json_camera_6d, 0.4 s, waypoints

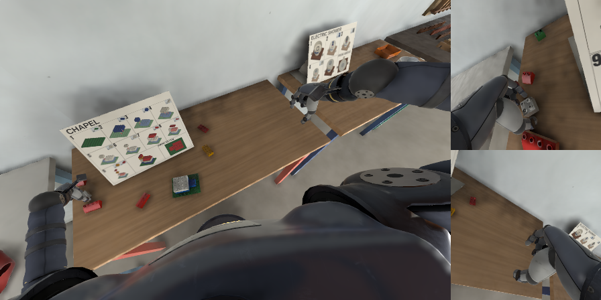R 254 -131 524, -1 50 87, -30 -83 47, 39, tips 15 10 125, 15 84 126, 6 43 74, -10 41 66, -21 39 60. L -637 203 674, -1 50 87, 83 49 -27, 31, tips 15 -15 124, 15 -78 125, 7 -43 74, -9 -40 66, -22 -39 59. Base. Head -17 60. Camera 706, 0 -50 -87
{"right": {"position": [0.254, -0.131, 0.524], "rotation": [-0.955, 0.255, -0.151, -0.296, -0.830, 0.473], "gripper": 0.039, "thumb": [0.015, 0.010, 0.125], "index": [0.015, 0.084, 0.126], "middle": [0.006, 0.043, 0.074], "ring": [-0.010, 0.041, 0.066], "little": [-0.021, 0.039, 0.060]}, "left": {"position": [-0.637, 0.203, 0.674], "rotation": [0.561, -0.716, 0.416, 0.828, 0.489, -0.275], "gripper": 0.031, "thumb": [0.015, -0.015, 0.124], "index": [0.015, -0.078, 0.125], "middle": [0.007, -0.043, 0.074], "ring": [-0.009, -0.040, 0.066], "little": [-0.022, -0.039, 0.059]}, "base": [0.000, 0.000, 0.000], "head": [-0.299, 1.049]}

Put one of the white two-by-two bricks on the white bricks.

{"right": {"position": [0.254, -0.131, 0.524], "rotation": [-0.955, 0.255, -0.151, -0.296, -0.830, 0.473], "gripper": 0.039, "thumb": [0.015, 0.010, 0.125], "index": [0.015, 0.084, 0.126], "middle": [0.006, 0.043, 0.074], "ring": [-0.010, 0.041, 0.065], "little": [-0.021, 0.039, 0.060]}, "left": {"position": [-0.636, 0.203, 0.674], "rotation": [0.560, -0.716, 0.417, 0.828, 0.489, -0.275], "gripper": 0.016, "thumb": [0.015, -0.027, 0.124], "index": [0.015, -0.066, 0.125], "middle": [0.007, -0.043, 0.073], "ring": [-0.010, -0.040, 0.065], "little": [-0.021, -0.039, 0.059]}, "base": [0.000, 0.000, 0.000], "head": [-0.296, 1.048]}
